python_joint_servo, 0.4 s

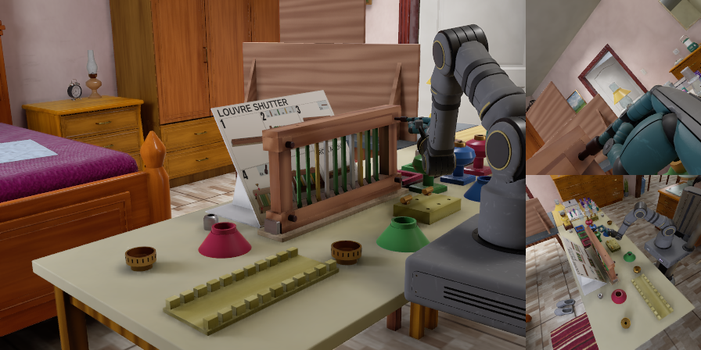R joints 34 49 -12 106 11 -77 86, 485 -410 209, 96 -24 12, -27 -93 26, 0, tips 17 37 68, 14 43 105, 5 36 62. Torso joints 520. Base. Camera -262 1007 479, 64 -72 -25, -75 -66 -3
arm.servo_j([0.591, 0.851, -0.207, 1.846, 0.200, -1.344, 1.497])
arm.gripper.move(0.000)
arm.move_thumb(0.017, 0.037, 0.068)
arm.move_index(0.014, 0.043, 0.105)
arm.move_middle(0.005, 0.036, 0.062)
torso.move(0.520)
base.move(0.000, 0.000, 0.000)

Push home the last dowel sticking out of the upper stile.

arm.servo_j([0.574, 0.879, -0.189, 1.781, 0.222, -1.309, 1.467])
arm.move_thumb(0.018, 0.037, 0.067)
arm.move_index(0.014, 0.039, 0.104)
arm.move_middle(0.005, 0.036, 0.063)
